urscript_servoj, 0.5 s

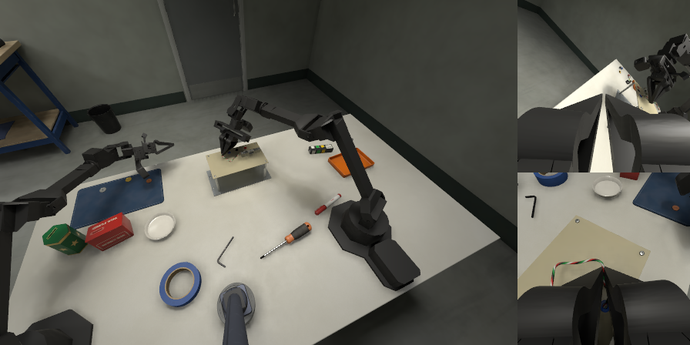R joints 28 42 54 38 87 81, 479 -109 122, -31 53 -79, 84 55 4, 0. L joints 20 53 56 85 60 118, 609 79 113, 11 -96 -24, -72 -25 65, 3. Camera -88 -29 664, 60 -24 -77, -37 -93 0
servoj([0.4823, 0.7319, 0.9341, 0.6648, 1.5220, 1.4078]) # right
rq_move(255) # right
servoj([0.3544, 0.9315, 0.9691, 1.4754, 1.0520, 2.0559]) # left
rq_move(242) # left

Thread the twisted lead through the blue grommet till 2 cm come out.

servoj([0.4632, 0.7459, 0.9302, 0.7496, 1.5358, 1.3879]) # right
